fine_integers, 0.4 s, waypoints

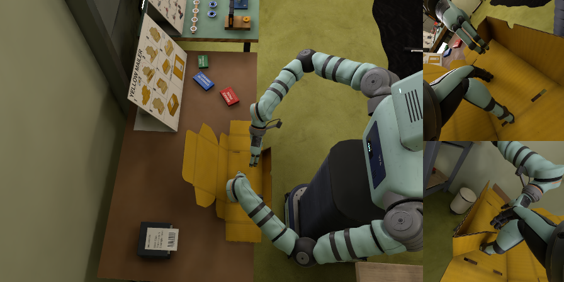R 458 -88 870, 3 14 -99, 21 97 14, 46, tips 12 10 104, 18 68 106, 4 69 105. L 514 32 844, 2 18 -98, 2 98 18, 81, tips 13 11 103, 18 -89 104, 3 -89 105. Base. Camera 556 455 2183, 5 -42 -90, -100 -4 -4
45804,-8798,86971,3308,31027,2194,4560,1161,1010,10417,1758,6804,10550,394,6856,10533,51382,3189,84371,405,31115,2805,8060,1302,1062,10323,1775,-8874,10400,336,-8935,10540,0,0,0

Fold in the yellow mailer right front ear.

43120,-5812,85889,1477,31246,2170,4311,1264,1235,10412,1756,6798,10550,395,6844,10529,51195,3261,83512,493,31157,3325,8060,1323,1035,10323,1781,-8905,10425,540,-9825,10413,1,97,-2
